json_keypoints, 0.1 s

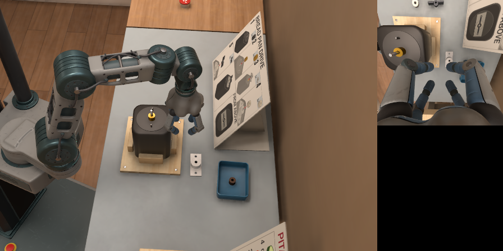R 517 218 199, -1 0 -100, 93 -37 -1, 47, tips 0 -33 157, 33 0 157, 0 33 157, -33 0 157. Base. Camera 860 -593 1360, -22 56 -80, 91 41 3
{"arm": {"points": [518.2, 218.3, 319.0, 486.0, 230.3, 199.3, 548.1, 205.5, 198.7], "thumb": [0.0, -33.1, 157.4], "index": [32.9, 0.0, 157.3], "middle": [0.0, 32.8, 157.4], "ring": [-32.7, 0.0, 157.3]}, "base": [0.0, 0.0, 0.000]}

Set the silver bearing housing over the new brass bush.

{"arm": {"points": [553.5, 216.4, 289.9, 522.6, 228.7, 169.9, 584.6, 203.9, 169.9], "thumb": [0.0, -33.6, 157.4], "index": [33.7, 0.0, 157.5], "middle": [0.0, 32.9, 157.4], "ring": [-32.8, 0.0, 157.3]}}
